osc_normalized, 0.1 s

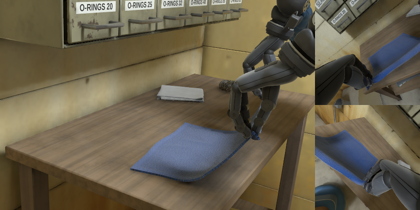R 300 -262 972, -29 21 -93, 77 -53 -36, 0, tips 18 42 122, 24 58 125, 6 56 124, -13 51 121. L 453 -37 973, 0 0 -100, -82 57 0, 0, tips 17 -37 125, 24 -53 126, 6 -51 125, -13 -48 121. Camera 791 574 1222, -24 -92 -31, -97 24 5

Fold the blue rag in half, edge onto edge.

[0.063, -0.047, -0.025, -0.008, 0.011, -0.014, 1.00, 0.000, 0.000, 0.000, 0.000, 0.000, 0.000, 0.000, 0.000, 0.000, 0.000, 0.000, 0.000, 0.067, -0.052, -0.019, 0.001, 0.001, -0.014, 1.00, 0.000, 0.000, 0.000, 0.000, 0.000, 0.000, 0.000, 0.000, 0.000, 0.000, 0.000, 0.000]
